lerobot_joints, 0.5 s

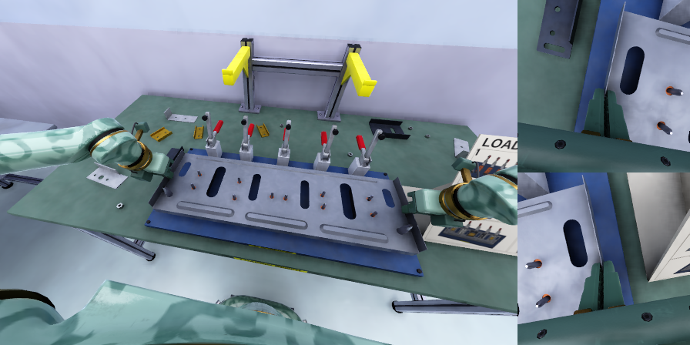R joints 78 80 -84 128 -141 80 30, 436 -349 85, 34 0 -94, 0 -100 0, 3. L joints 100 80 -108 129 -139 76 34, 433 348 84, 33 0 -94, 0 -100 0, 3. Torso joints 282. Base. Head 10 52. Camera 162 13 511, 61 11 -79, 17 -98 0
{"right_j1.pos": 78.3, "right_j2.pos": 80.2, "right_j3.pos": -83.9, "right_j4.pos": 128.4, "right_j5.pos": -141.1, "right_j6.pos": 80.2, "right_j7.pos": 30.3, "right_grip.pos": 3, "left_j1.pos": 100.2, "left_j2.pos": 79.9, "left_j3.pos": -107.7, "left_j4.pos": 128.5, "left_j5.pos": -138.5, "left_j6.pos": 76.1, "left_j7.pos": 34.0, "left_grip.pos": 3, "t1.pos": 282.5, "forward.pos": 0.0, "left.pos": 0.0, "turn_left.pos": 0.0, "pan.pos": 10.0, "tilt.pos": 52.0}

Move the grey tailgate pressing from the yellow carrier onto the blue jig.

{"right_j1.pos": 77.7, "right_j2.pos": 80.4, "right_j3.pos": -84.3, "right_j4.pos": 128.1, "right_j5.pos": -142.1, "right_j6.pos": 79.8, "right_j7.pos": 31.0, "right_grip.pos": 23, "left_j1.pos": 99.8, "left_j2.pos": 79.9, "left_j3.pos": -108.0, "left_j4.pos": 128.3, "left_j5.pos": -139.2, "left_j6.pos": 75.9, "left_j7.pos": 34.1, "left_grip.pos": 23, "t1.pos": 282.1, "forward.pos": -0.2, "left.pos": 0.3, "turn_left.pos": 0.0, "pan.pos": 10.0, "tilt.pos": 51.9}
